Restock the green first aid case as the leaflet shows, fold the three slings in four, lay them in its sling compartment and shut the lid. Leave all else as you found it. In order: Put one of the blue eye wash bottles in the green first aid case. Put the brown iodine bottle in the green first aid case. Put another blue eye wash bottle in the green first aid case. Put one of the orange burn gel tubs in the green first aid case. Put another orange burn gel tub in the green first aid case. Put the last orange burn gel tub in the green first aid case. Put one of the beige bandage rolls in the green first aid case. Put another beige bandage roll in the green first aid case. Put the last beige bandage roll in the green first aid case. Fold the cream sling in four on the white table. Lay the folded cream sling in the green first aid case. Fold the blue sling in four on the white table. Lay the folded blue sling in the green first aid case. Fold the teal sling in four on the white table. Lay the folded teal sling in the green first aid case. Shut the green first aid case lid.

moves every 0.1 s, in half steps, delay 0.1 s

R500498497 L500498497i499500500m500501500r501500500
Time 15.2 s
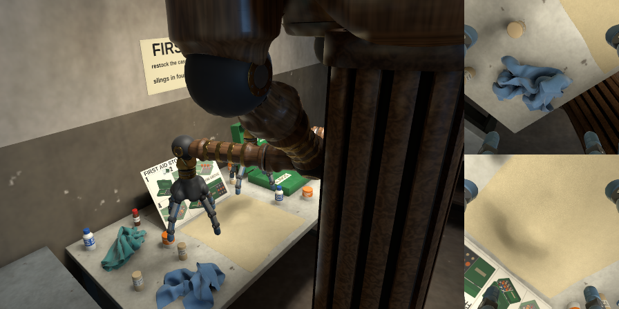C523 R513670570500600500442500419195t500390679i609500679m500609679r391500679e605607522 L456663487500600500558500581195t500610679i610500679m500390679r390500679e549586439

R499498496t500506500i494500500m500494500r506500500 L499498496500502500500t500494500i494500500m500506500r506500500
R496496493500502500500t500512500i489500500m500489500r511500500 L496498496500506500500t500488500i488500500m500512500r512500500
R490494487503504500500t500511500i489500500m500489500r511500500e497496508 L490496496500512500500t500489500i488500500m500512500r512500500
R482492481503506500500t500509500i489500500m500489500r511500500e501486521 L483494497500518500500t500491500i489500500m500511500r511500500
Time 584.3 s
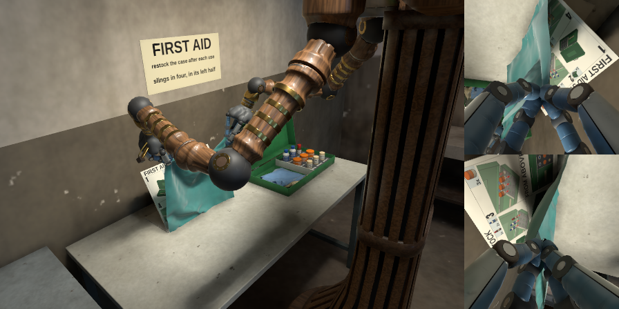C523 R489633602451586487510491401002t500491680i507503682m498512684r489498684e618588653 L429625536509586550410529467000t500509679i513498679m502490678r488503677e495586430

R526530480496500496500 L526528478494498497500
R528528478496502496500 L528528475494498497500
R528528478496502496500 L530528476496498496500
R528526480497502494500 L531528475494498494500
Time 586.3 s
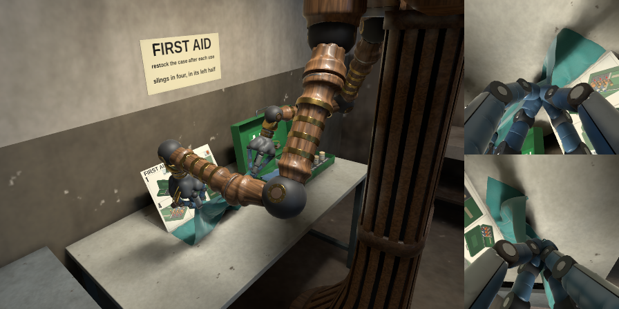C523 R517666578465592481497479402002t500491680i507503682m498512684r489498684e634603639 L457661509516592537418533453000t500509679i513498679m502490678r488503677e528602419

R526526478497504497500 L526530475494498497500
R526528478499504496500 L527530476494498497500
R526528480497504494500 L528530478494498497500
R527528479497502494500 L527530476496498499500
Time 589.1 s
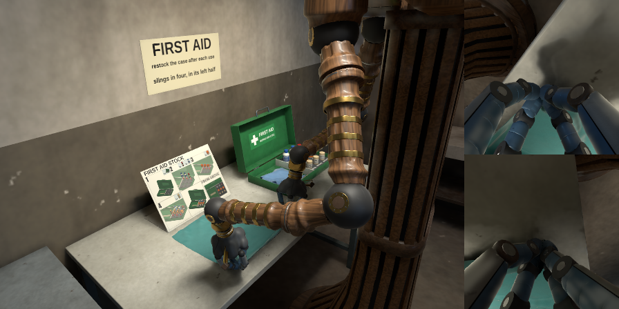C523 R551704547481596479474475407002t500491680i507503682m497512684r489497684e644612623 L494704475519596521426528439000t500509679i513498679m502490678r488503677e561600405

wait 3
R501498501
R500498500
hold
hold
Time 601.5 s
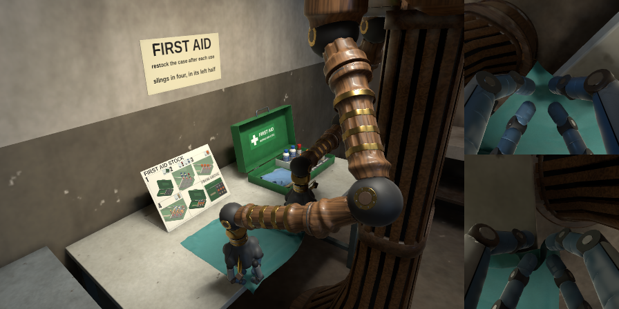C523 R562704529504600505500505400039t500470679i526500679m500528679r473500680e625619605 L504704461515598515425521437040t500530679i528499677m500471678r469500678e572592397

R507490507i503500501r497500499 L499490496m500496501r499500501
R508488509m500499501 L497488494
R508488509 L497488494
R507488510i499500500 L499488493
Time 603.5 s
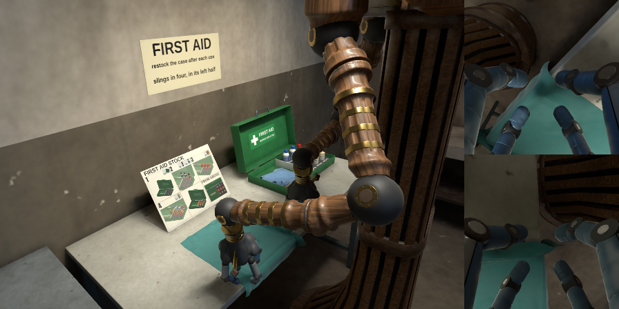C523 R565697534505600505501504400055t500462679i537500679m500537679r462500678e625616613 L500698459514598515424520438056t500538678i537500679m500462679r462500679e570590395

R479502527 L473500532494518506500
R476502530501502501500 L470500535494520508500
R473500530 L467502535494522508500
R474500528500502500500 L469502537494522508500
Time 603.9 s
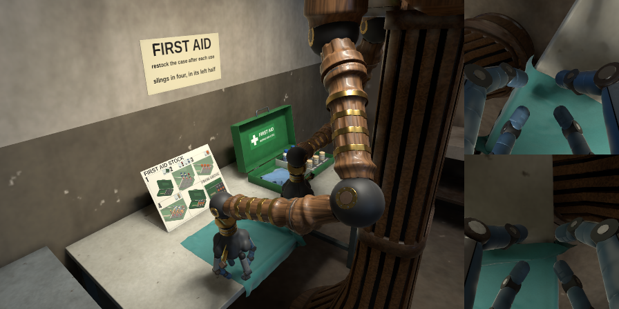C523 R559698539505600505499505400055t500462679i537500679m500537679r462500678e625616614 L493699465511599510415515449056t500538678i537500679m500462679r462500679e561593397

R474502528 L469500537494522508500
R476502530500502500500e501500499 L469500534494520508500
R476500530500504500500 L470502535496520507500
R473500530 L470502538496522507500
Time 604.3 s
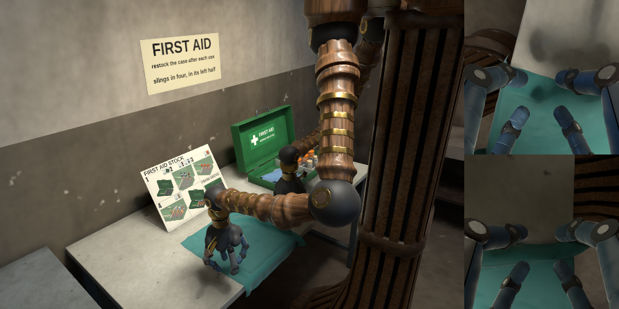C523 R554698545505600505498505400055t500462679i537500679m500537679r462500678e624616614 L486700472508600504408509462056t500538678i537500679m500462679r462500679e551595401

R474502528500502503500 L469500537494522508500
R474502528500502503500 L467500535494522508500
R473500530 L469500537496520510500
R474500528500502500500 L470502535496520510500e466510528
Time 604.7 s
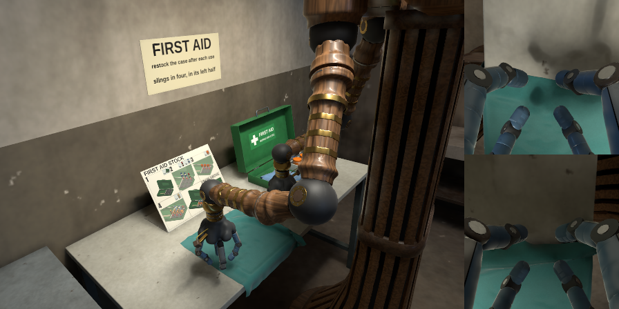C523 R546699552505600504496505400055t500462679i537500679m500537679r462500678e623615614 L478701480503600499402502480056t500538678i537500679m500462679r462500679e540597406

R479500527 L473502532496520507500
R481500521501502501500e497502494 L477500528497516506500
R487500515 L486498520497512506500
R494500508 L491498511
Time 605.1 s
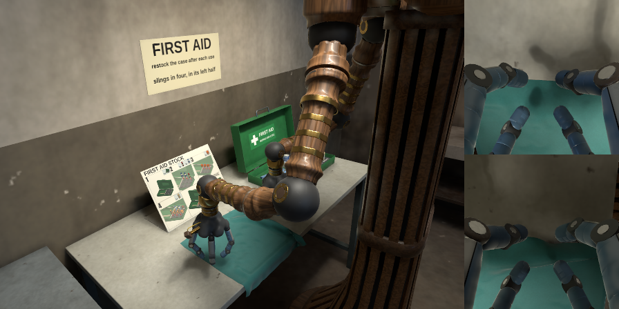C523 R540699558505600505495505400055t500462679i537500679m500537679r462500678e621615614 L471701487497600496400497494056t500538678i537500679m500462679r462500679e532598412

L497498503500502503500
L501498501
hold
hold
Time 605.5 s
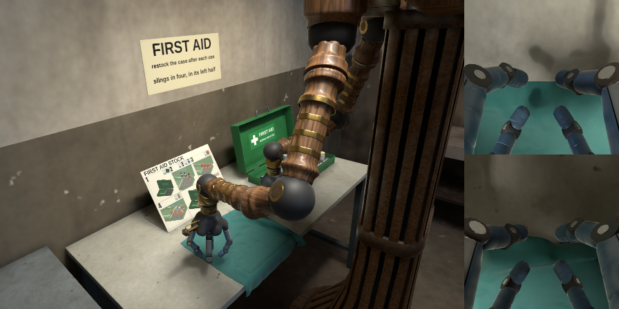C523 R539699559505600505494505400055t500462679i537500679m500537679r462500678e621615614 L469701488495600495400495497056t500538678i537500679m500462679r462500679e531598412

R501502501 L503502500
R501506501 L503504500
R501512499 L501510499
R503520497 L503514497
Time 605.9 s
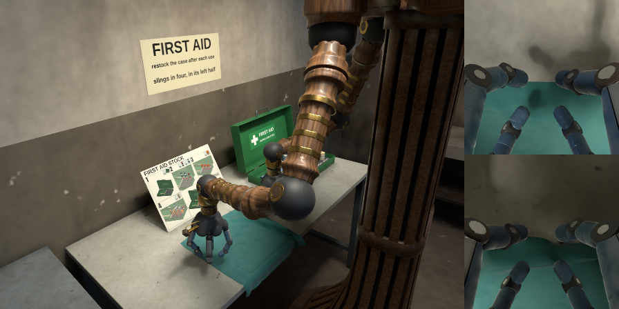C523 R539700559505600505494505400055t500462679i537500679m500537679r462500678e621615614 L469702488495600495400495497056t500538678i537500679m500462679r462500679e531598413

R503526497 L503520497500502500500
R500528497 L503522497
R500528497499498501500 L501522499
R501528499 L503522497
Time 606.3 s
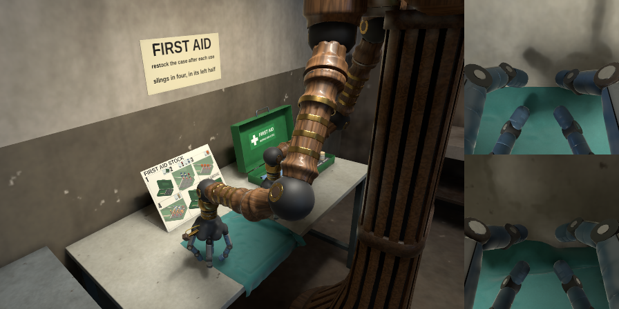C523 R539705558505600505494505400055t500462679i537500679m500537679r462500678e620616612 L469707488496600495400495498056t500538678i537500679m500462679r462500679e531599414

R503524500 L504520499
R501520499500500500500 L503516497
R501514499 L501512499
R501508499 L501506499
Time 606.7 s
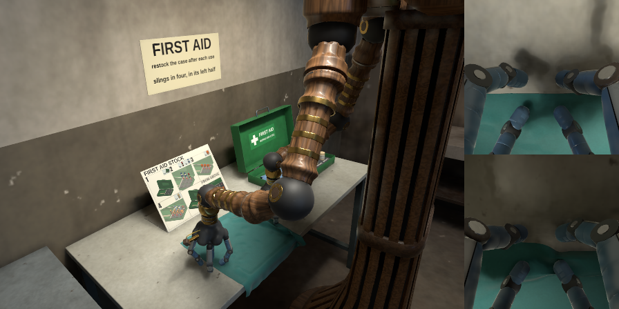C523 R539711558505600504495505400055t500462679i537500679m500537679r462500678e620616610 L469712487496600495400496498056t500538678i537500679m500462679r462500679e531600415

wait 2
L503498500
hold
R503500500
R503502500 L503500500
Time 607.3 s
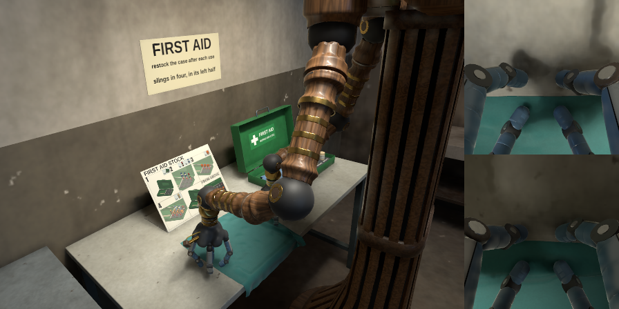C523 R539712558505600504495505400055t500462679i537500679m500537679r462500678e619616610 L469713487495600495400495498056t500538678i537500679m500462679r462500679e531600416

R503504500 L503502500
R503504500 L501504501
R501504501 L501504501
R501504501 L503502500
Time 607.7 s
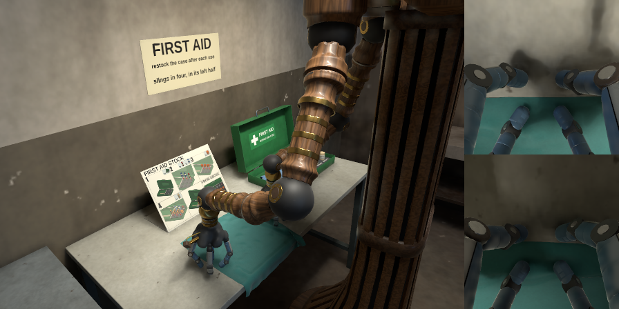C523 R539713557505600505495505400055t500462679i537500679m500537679r462500678e619617610 L469713487496600495400495498056t500538678i537500679m500462679r462500679e531601416

R503504500 L503504500
R504504501
Rm499501500 L501502499
R503504503r500500501
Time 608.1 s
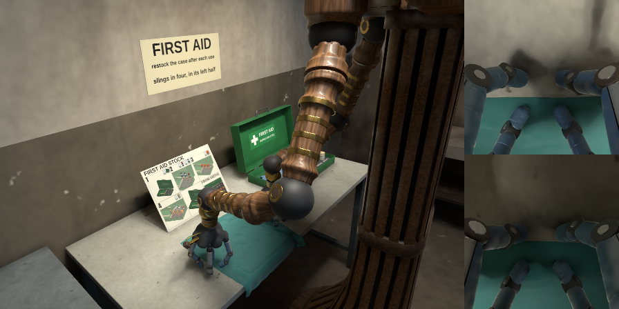C523 R539714557505600504495504400054t500462679i537500679m500536679r463500678e619616609 L469714487496600495400495498055t500538678i537500679m500463679r463500679e531601416

L501504499
hold
Rm499502501
Lr499500500
hold
Rt500503500i497500500m499499501r502500501 Lt500498500i498500500m499502500r502500500
R503504500t500506500i495500500m500496501r504500501 L504502501t500496500i496500500m500504500r504500500
R501504499i495500500
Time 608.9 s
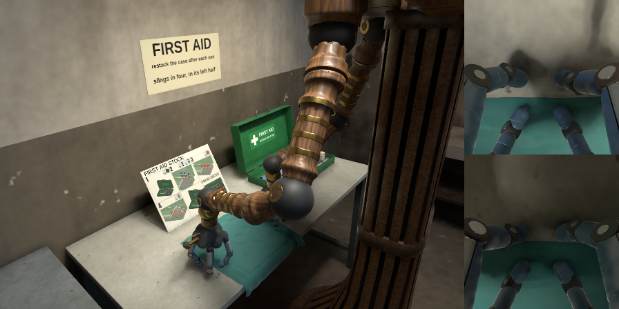C523 R538714557504600504495504400055t500462679i537500679m500537678r464500678e619617610 L469714487496600496400496498055t500538678i537500679m500463678r463500678e531601416

R501504499t500506500i495500500m500496500r505500500 L506502503t500496501i496500501m500504501r503500501
R500506500t500506500i495500500m499495500r505500500 L506502503t500496501i496500501m500503501r503500501
R500504500t500506500i495500500r504501500 L506502503t500495500i495500500m499503501r503499501
Rt500506500i495500500m499496501r504501501 L506504503t500494499i494500499m499504500r504499500
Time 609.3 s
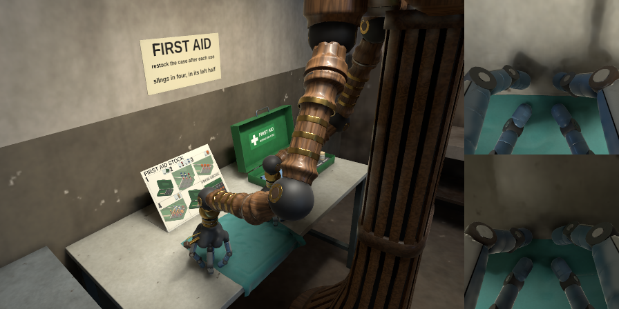C523 R538714557505600504495504400042t500470679i532500679m501531678r470499678e619617609 L469714488496600495400496498045t500533679i533500679m501468678r468501678e531601416

R501504499t500506500i495500500m499496501r504501501 L507504504t500494499i494500499m499504500r504499500
Rt500506500i495500500m499496501r504501501 Lt500495500i495500500m499504501r504499501
R500504500t500506500i494500500m499496501r504501501 L506502503t500496500i495500500m499503501r503499501
R500504500t500506499i494500499m499496500r504501500 L506502503t500496500i495500500m499503501r503499501
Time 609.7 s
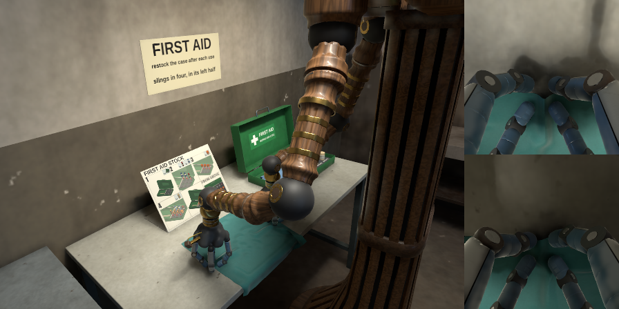C523 R537714556505600504495504400028t500477679i526500679m501525678r476499678e618617608 L470714488496600495400496498032t500526678i527500679m501474678r474501678e531601417

R500504500t500506499i494500499m499495500r505501500 L507502504t500496500i495500500m499504501r504499501
R500506500t500506500i495500500m498495500r505501500 L507502504t500496500i495500500m499504501r503499501
R500504500i496500500m498495500 Lt500496501i495500500m499504501r504499501
R500504500t500505500i495500500m498496500r504501500 L506504503t500496500i494500499m499504500r504499500
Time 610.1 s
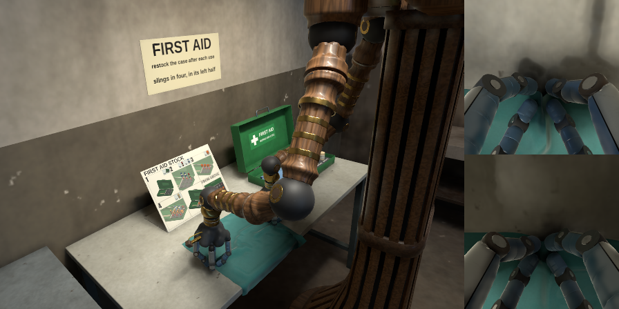C523 R536714555505600504495504400015t500485679i519500679m502519678r482499678e618617607 L471714489496600495400495498020t500520679i521500679m501480678r480501678e531601417

R500504500t500506500i495500500m498496501r504501501 L507504504t500495500i494500500m499504501r504499501
R499504499t500506500i495500500m498496501r504501501 L506502506t500494500i495500500m499504501r504499501
R500504497t500506500i495500500m498496501r504500501 L504502504t500495500i495500500m499503501r503499501
R500506497t500504499i494500499m497494500r505500500 L506504503t500495500i494500500m498505500r504499500
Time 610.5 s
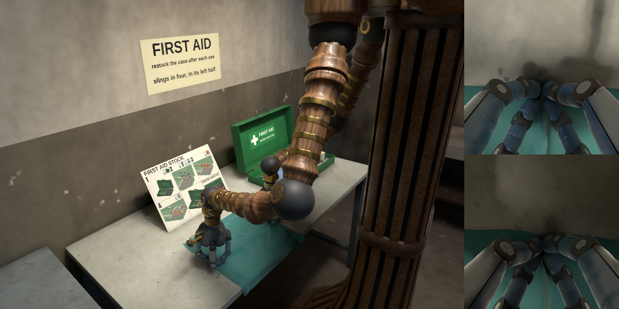C523 R536714555505600504495505400005t500490680i514500680m503515679r487500679e617617606 L471714490495600495400495498009t500515679i515500679m502486679r485501679e532602417

R500506497t500502498i492500499m497499499r501501499 L506504503t500494499i494500499m498500500r505498500
R500506497i491500500 L506504506t500493499i492500499r501498500
Ri490500500 Lt500492496i490499495m498508496r508498496
Rt500508496i487500495m498492496r508501496 L504506501t500483490i477500486m498523488r520499488
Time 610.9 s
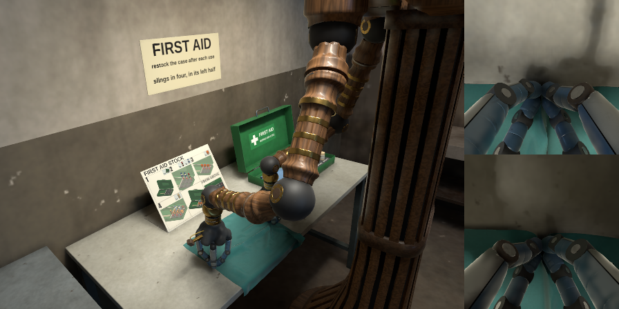C523 R535714555505600505495505400005t500489681i512500682m502514680r487499680e617617606 L472714490495600495400495498007t500512681i513500681m502486680r488501680e532602417

R503506500t500517490i478501483m499479488r520501488 Lt500475483i466500475m499534478r532499478
R503506500t500526484i467500472m499469479r531501479 L504504501t500473482i463501473m498536475r535499475
Rt500527482i464499469m498466476r534501475
R501502499i464499472
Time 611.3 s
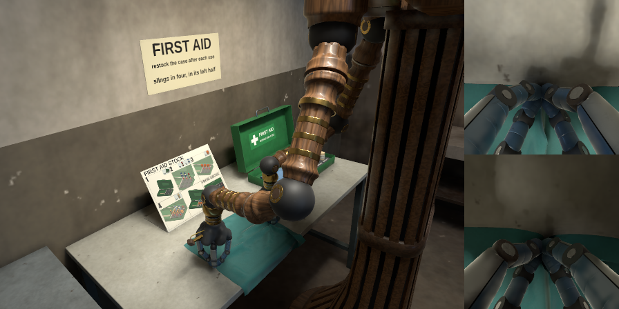C523 R535714555505600505495505400001t500491680i509501681m502512678r488499679e617617606 L472714491495600495400495498001t500511680i511499680m502490679r490502679e532602417

Rr533501476
hold
hold
hold
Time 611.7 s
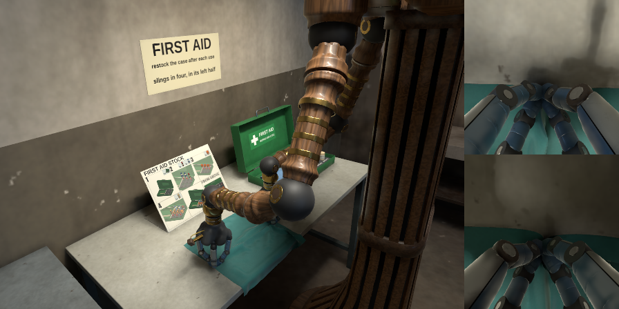C523 R535714554505600505495505400000t500492679i509501681m503512678r489499679e616617605 L472714490495600494400495498001t500510680i510500679m501490679r489502679e532602417

hold
hold
hold
R504496501 L503498500
R504488501499498501500 L503490500
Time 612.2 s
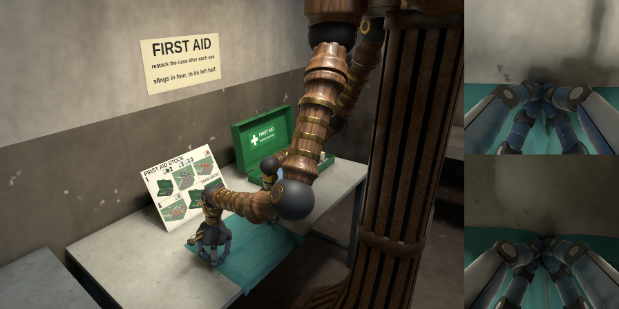C523 R535714554505600505495505400000t500492679i509501681m503512678r489499679e617617605 L472714490495600495400495498001t500511680i510500680m501490679r489502679e532602417

R506476503 L504476499501500499500
R507466504499498501500 L506464500
R507458504499498501500 L507456499501500499500
R508452506497496503500 L507450499503500497500
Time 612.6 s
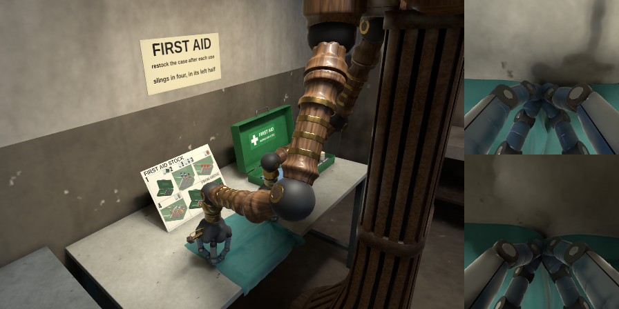C523 R536709555504600504496504400000t500492679i509501681m503512678r489499679e618617609 L472710490496600496400496498001t500510680i510500679m501490679r489502679e532600415

R511450506497496503500 L508450500503500497500
R514452509499496501500 L513452501503500497500
R516454507499496501500 L516452502503500497500
R518454510497498503500 L518452504503500497500
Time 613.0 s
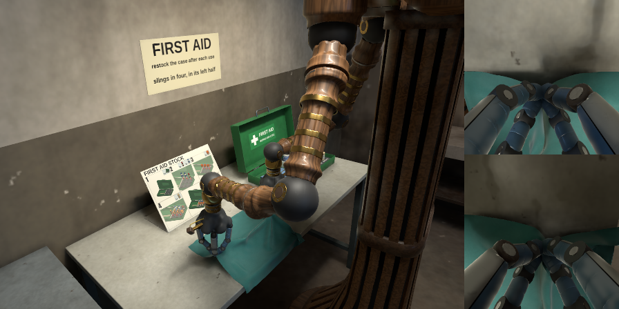C523 R537698556502600502499502400000t500492679i509501681m503512678r489499679e620614616 L474699490498600498400498498001t500510680i510500679m501490679r489502679e532597410

R523454509496498501500e520492526 L521454504503498497500
R523456511497496500500e518490524 L523454503503498497500
R523456511499496501500e514488526 L524454504501500496500
R523454511497496503500 L523454506501500496500
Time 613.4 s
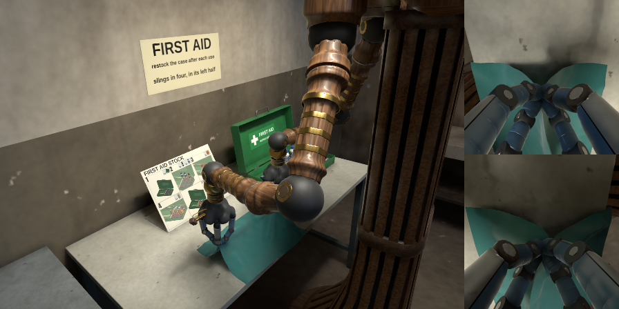C523 R541689558500600500501500400000t500492679i509501681m503512678r489499679e624612622 L477690491499600500400499497001t500510680i510500679m501490679r489502679e534594406

R521456510 L521456504503498497500
R523456511497498500500 L521456504503498497500
R525456511497498500500 L525454506503500497500
R525456511499498501500 L527454507503500497500
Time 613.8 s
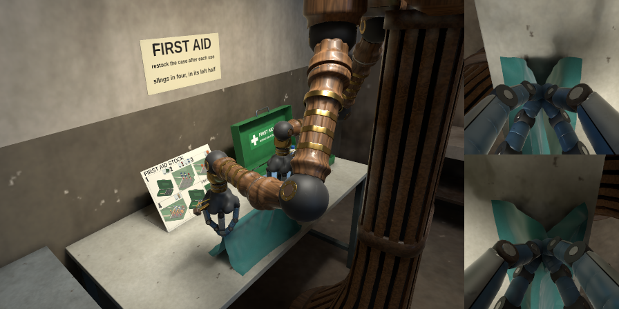C523 R546678560498600498504498400000t500492679i510501681m503512678r489499678e627608629 L483678492501600502400501496001t500510680i510500679m501490679r489502679e536592403

R528456512499500501500e521490519 L528456509
R531458512497500500500e524490519 L530456510501500496500
R531458512497500500500e521488521 L530456510
R531458512499500501500e520486523 L530458510501500499500
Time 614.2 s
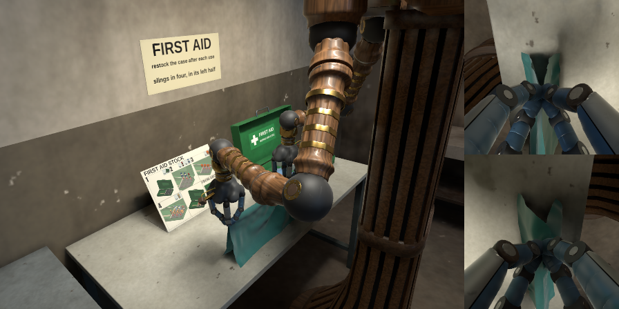C523 R551668563496600496504496400000t500492679i510501681m503512678r489499679e632605635 L488668494503600504400503496001t500510680i510500679m501490679r489502679e537591401

R528462512499500501500e518488519 L527462510501500499500
R524468507 L524468507500500497500
R517478506 L517478506
R513486504 L511486503501500499500
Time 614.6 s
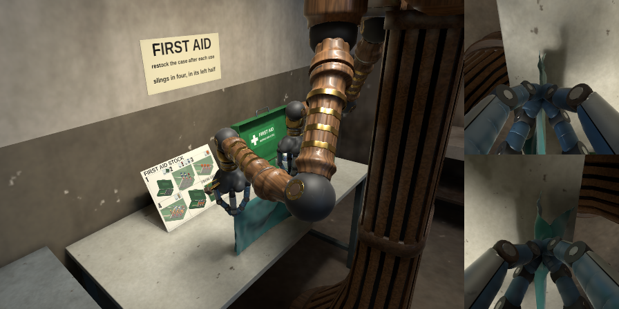C523 R557660565495600495505495400000t500492679i510501681m503512678r489499679e636603639 L494660496504600505400504496001t500510680i510500680m501490679r489502679e538590400

hold
hold
hold
hold
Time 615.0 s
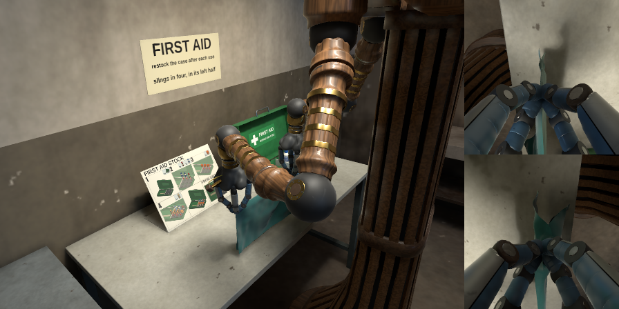C523 R558658566495600495505495400000t500492679i510501681m503512678r489499679e637602640 L495658497505600506400505496001t500510680i510500680m501490679r489502679e538590400

R503498500499500501500
hold
hold
hold
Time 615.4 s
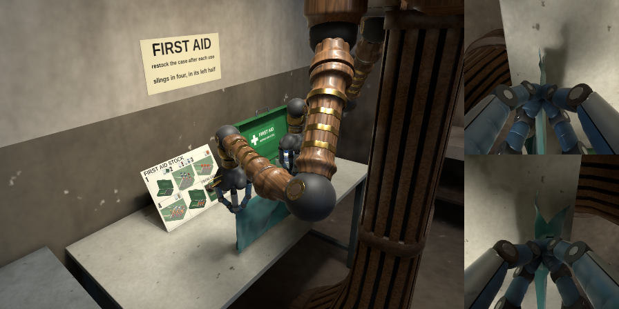C523 R558658566495600494505495400000t500492679i510501681m503512678r489499679e637602640 L495658497505600506400505496001t500510680i510500680m501490679r489502679e538590400

hold
hold
hold
hold
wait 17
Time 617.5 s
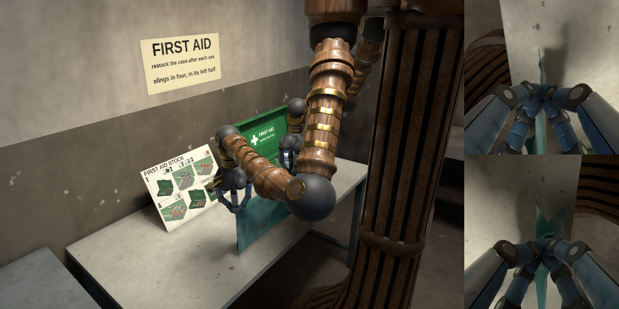C523 R558658566495600494505495400000t500492679i510501681m503512678r489499679e637602640 L495658497505600506400505496001t500510680i510500680m501490679r489502679e538590400

hold
hold
hold
hold
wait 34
